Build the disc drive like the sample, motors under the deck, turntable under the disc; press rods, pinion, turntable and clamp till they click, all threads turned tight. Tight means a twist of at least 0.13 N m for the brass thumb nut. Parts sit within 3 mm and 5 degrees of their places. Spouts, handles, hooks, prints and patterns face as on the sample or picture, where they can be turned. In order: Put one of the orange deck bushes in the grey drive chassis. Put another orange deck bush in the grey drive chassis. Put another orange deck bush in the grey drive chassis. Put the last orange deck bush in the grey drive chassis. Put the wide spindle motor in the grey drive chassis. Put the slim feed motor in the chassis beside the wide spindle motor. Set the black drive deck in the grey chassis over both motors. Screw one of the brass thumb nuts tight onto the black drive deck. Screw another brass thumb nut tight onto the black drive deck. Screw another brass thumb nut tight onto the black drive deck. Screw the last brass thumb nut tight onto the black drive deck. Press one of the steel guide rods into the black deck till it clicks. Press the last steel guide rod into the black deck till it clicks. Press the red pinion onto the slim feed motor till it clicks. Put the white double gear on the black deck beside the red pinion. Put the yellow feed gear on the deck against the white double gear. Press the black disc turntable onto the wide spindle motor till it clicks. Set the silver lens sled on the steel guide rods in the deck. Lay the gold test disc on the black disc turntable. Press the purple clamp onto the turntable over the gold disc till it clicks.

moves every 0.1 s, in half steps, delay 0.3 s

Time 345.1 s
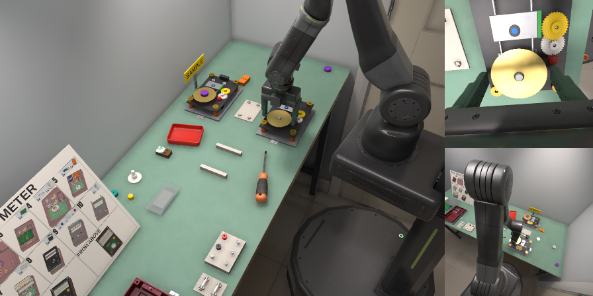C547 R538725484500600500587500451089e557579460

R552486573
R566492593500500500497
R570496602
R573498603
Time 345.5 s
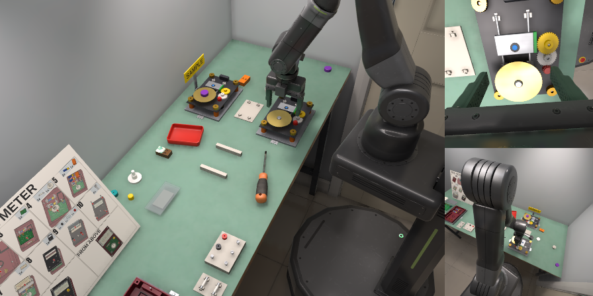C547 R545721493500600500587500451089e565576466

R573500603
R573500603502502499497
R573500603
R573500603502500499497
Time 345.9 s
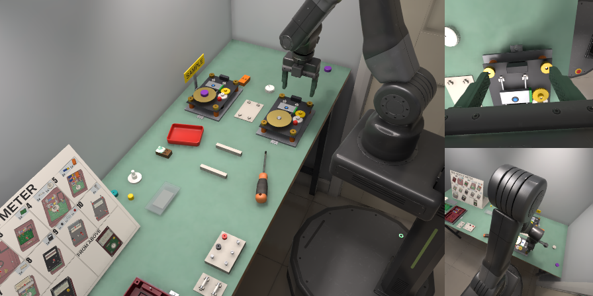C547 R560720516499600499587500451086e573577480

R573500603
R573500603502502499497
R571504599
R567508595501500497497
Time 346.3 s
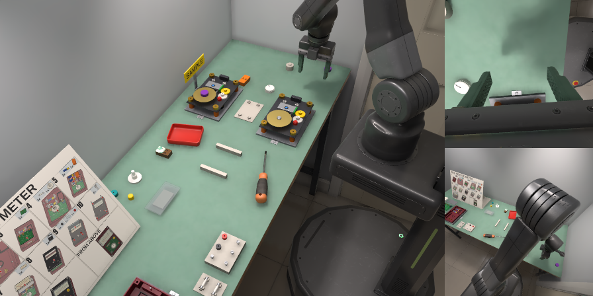C547 R576720538499600499587500451080e582581494

R555514580
R541522560502500499497
R525522535
R511520515502500499497
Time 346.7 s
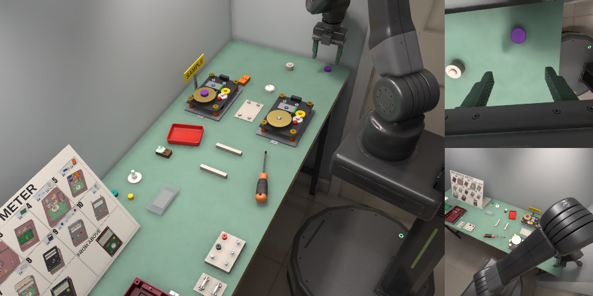C547 R590722559500600499587500450074e590587507

R504510503
R499502498502500499497
R499498498
R499498498500500500497
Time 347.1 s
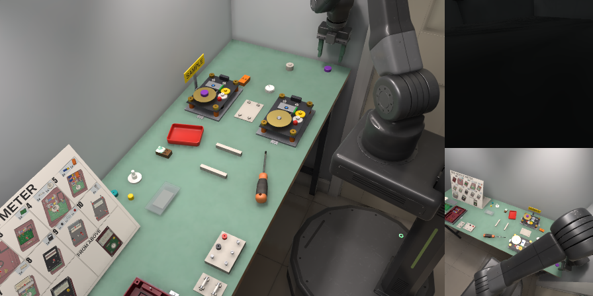C547 R594727564500600499587500450068e591591512

hold
R501498497500502500497
hold
R499498498500500500497
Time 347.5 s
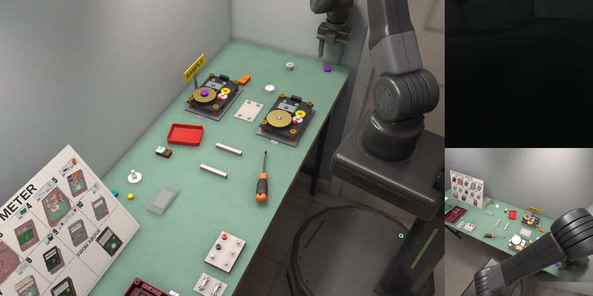C547 R594727564500600500587500450062e591591512

hold
R501502497500500500486
R501514497
R499528498
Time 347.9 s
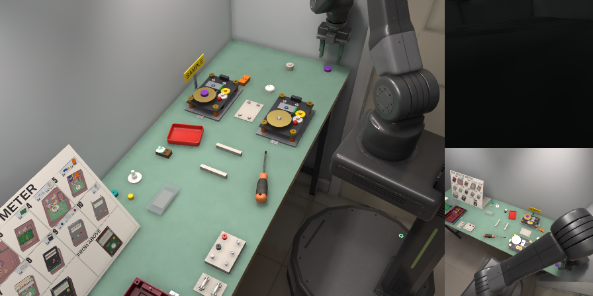C547 R593727564500600499586500450056e591591512

R499540498
R500544496
R501536497
R499524498
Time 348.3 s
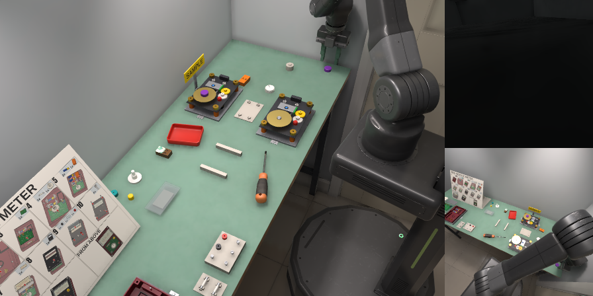C547 R594733564500600499586500450042e590595516

hold
R501500497
R501498497503500501460
R501498497503500501460
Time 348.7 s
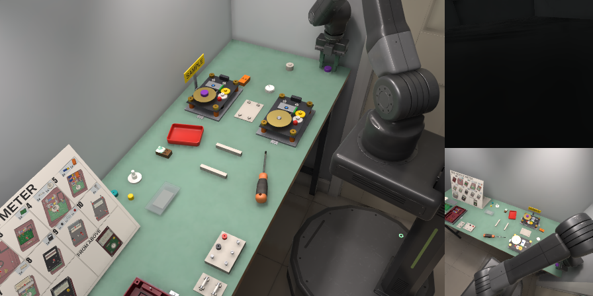C547 R593739564500600499586500450042e589599520

R499498498500500500460
hold
R501498497500500500466
R501498497
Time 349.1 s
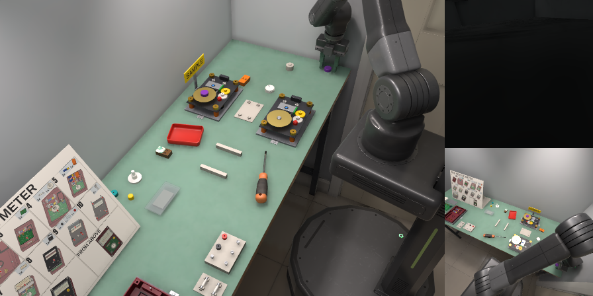C547 R594738564500600500586500450034e589598520

hold
hold
hold
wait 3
R500498496
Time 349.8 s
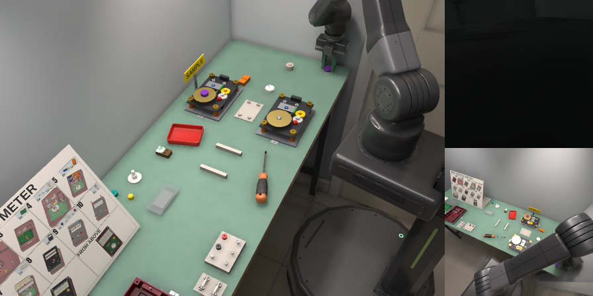C547 R594738564500600500586500450026e589598520

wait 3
R499484498
R498468496
R494444487500496500500
R486426476500494500500
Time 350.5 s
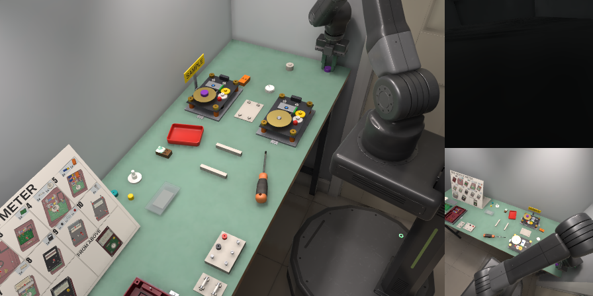C547 R593737564500600500586500450026e589598519

R469424453500492500500
R453436429500488500500
R441458413500486500500
R436480406500484500500
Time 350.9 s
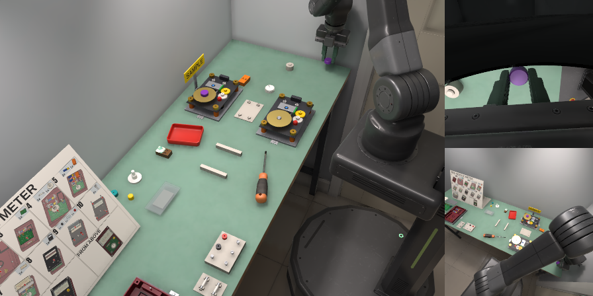C547 R590723558500600500588500453026e589587507

R435494404498484501500
R434498403498484501500
R434498403498482501500
R434498403500482500500
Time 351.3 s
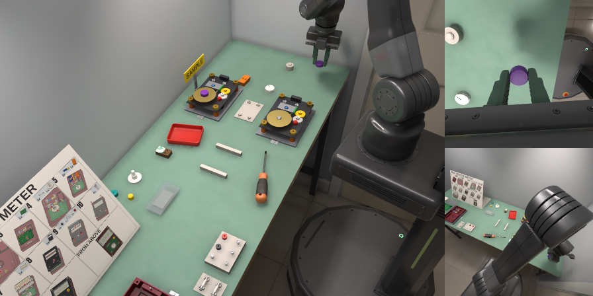C547 R576718539500600500593500464026e583579492

R434500403500484500500
R434500403498484501500
R434500403499484503500
R433500405499484503500
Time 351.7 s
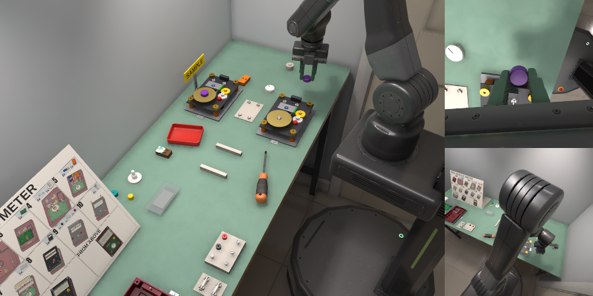C547 R561717518501600501597499476026e575576479

R436502406498484501500
R441504413498484501500
R450506426498488501500
R460508444498492501500
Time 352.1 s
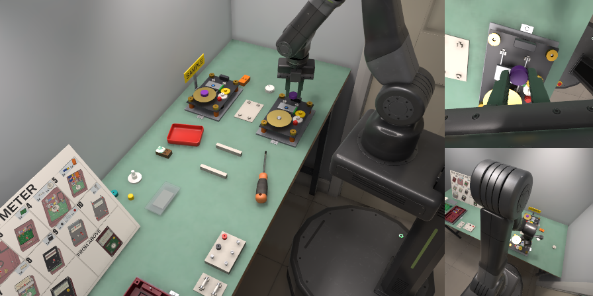C547 R547718497500600500599500488026e569574466

R473512466
R487512482500498500500
R496506491
hold
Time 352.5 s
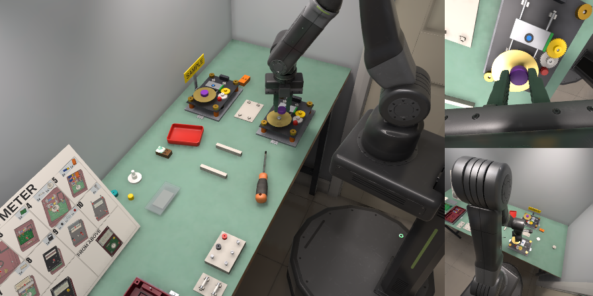C547 R538720484500600500600500495026e563576459

hold
R501500502
hold
hold
hold
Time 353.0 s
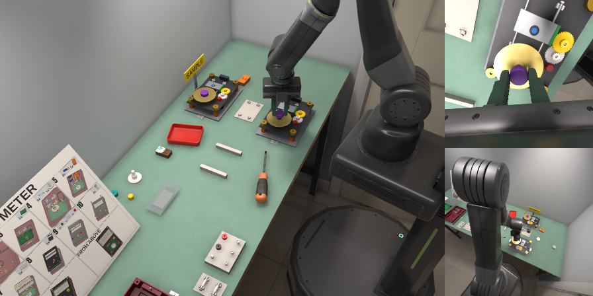C547 R538721483501600500600500496026e562576458

R503500501
hold
R501500502
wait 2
R503508501
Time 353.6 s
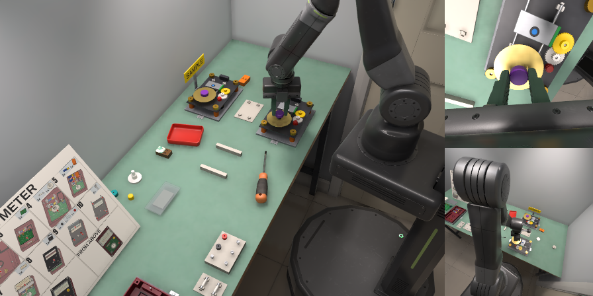C547 R538721484500600500600500496026e561576459

R503514501
R502516499
R502512499
hold
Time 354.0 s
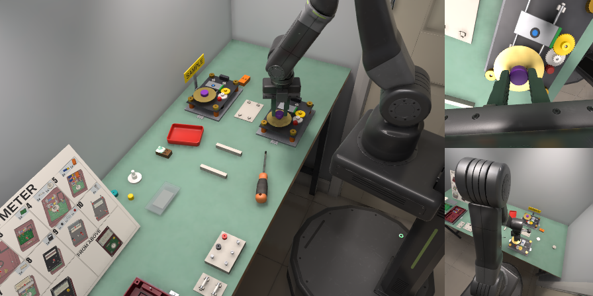C547 R538723484501600500600499496026e560577459

hold
hold
hold
R500506500
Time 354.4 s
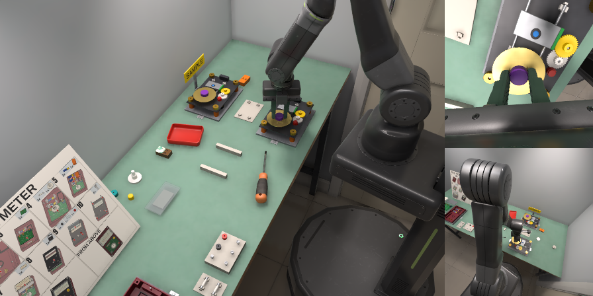C547 R538724484500600500600500496026e558578460

R500512500
R500516500
R502520499
hold
R502520499
hold
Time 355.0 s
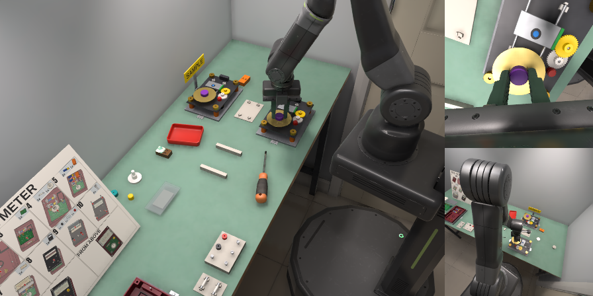C547 R538724484500600500600500496026e558578460

hold
R500510500
R502502499
R502498499
R502496499
R500494500
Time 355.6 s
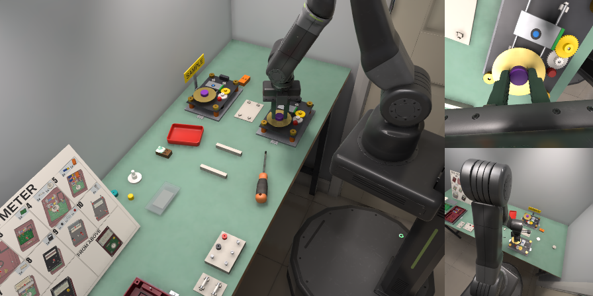C547 R538724484500600500600500496026e558579460

R500494500
hold
hold
R502498499
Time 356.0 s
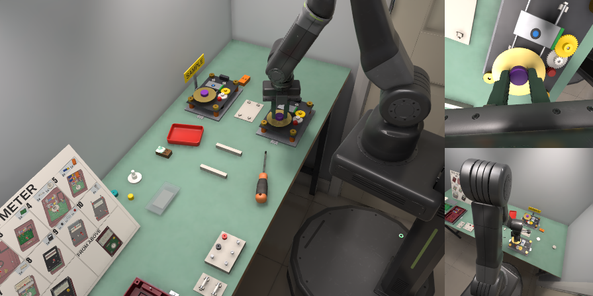C547 R538724484501600500600499496026e558578460

R502502499501500502510
R502502499501500502509
hold
hold
hold
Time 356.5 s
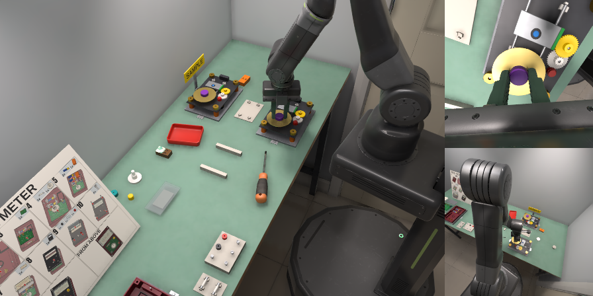C547 R538724484500600501600500496028e558578460

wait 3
R501484502
R503466501
R506440499
R511422499500500500540
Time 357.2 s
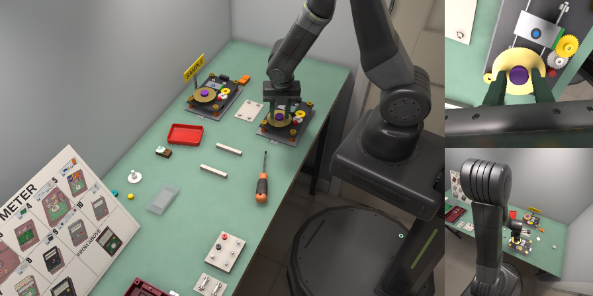C547 R537723484500600501600500496035e559578459

R523422502500500500540
R533436504499500498540
R531458505499500498540
R524478504500500500534
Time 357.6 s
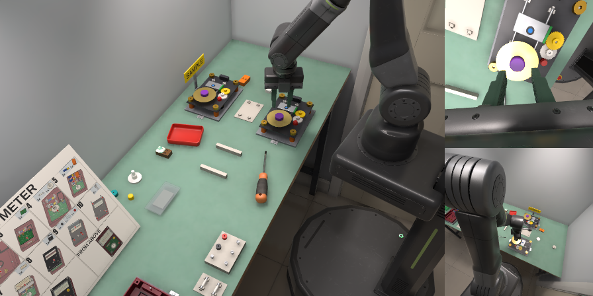C547 R540708484500600501600500495035e576569454

hold
R504498500
hold
hold
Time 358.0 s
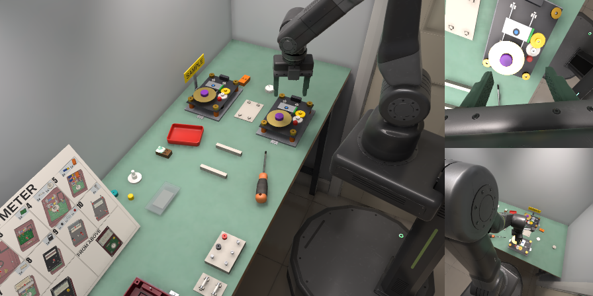C547 R545702485500600500600500496075e585567452

hold
hold
hold
R500500500
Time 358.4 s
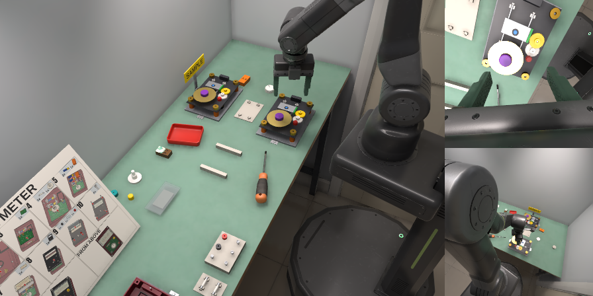C547 R545702485500600500600500496080e585567452

hold
hold
hold
hold
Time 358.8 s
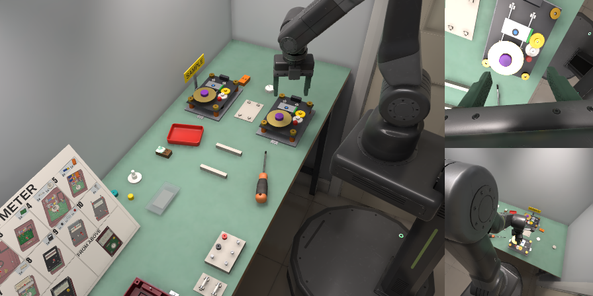C547 R545702485500600500600500496080e585567452

hold
hold
hold
hold
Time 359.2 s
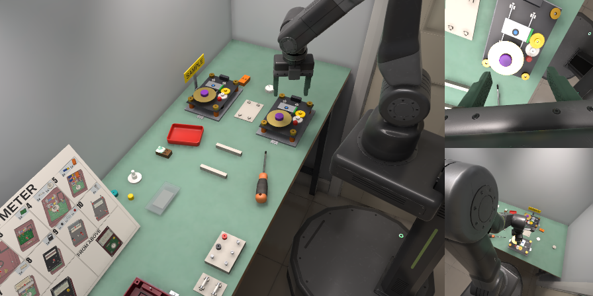C547 R545702485500600500600500496080e585567452

done
